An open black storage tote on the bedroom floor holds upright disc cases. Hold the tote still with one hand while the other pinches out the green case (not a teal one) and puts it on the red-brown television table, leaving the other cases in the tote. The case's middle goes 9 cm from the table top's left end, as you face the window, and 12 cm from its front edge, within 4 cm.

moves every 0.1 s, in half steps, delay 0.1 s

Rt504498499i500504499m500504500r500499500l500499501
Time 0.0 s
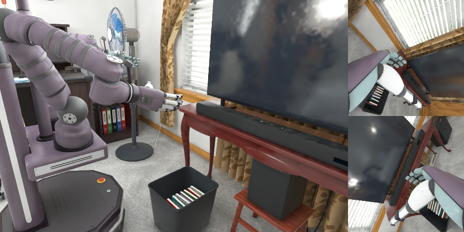C519 R492546457530508595590532469114t515476637i521609641m504609641r487610636l472611618e375492431 L435527597583499444447462424114t515524637i521391641m504391641r487390636l472389618e291505576

Rt505488494i502518493m500516497r500484501l499504497
Rt504489495i502518493m500517496r499481502l498495502
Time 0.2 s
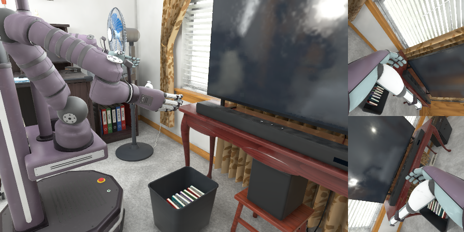C519 R492546457530508595590532469114t519471635i522617638m504616640r487605636l472611618e375492431 L435527597583499444447462424114t515524637i521391641m504391641r487390636l472389618e291505576

Ri502518492m500514497r496482501l496484507
Ri502517491m500509499r496482499l493483507
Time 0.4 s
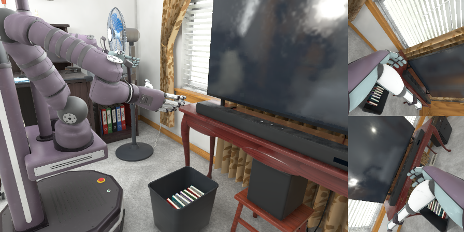C519 R492546457530508595590532469114t521467634i523630633m504628637r486591638l469604621e375492431 L435527597583499444447462424114t515524637i521391641m504391641r487390636l472389618e291505576

Ri502515491m500507499r499482498l494483505
Rm500507499r502483497l496482504
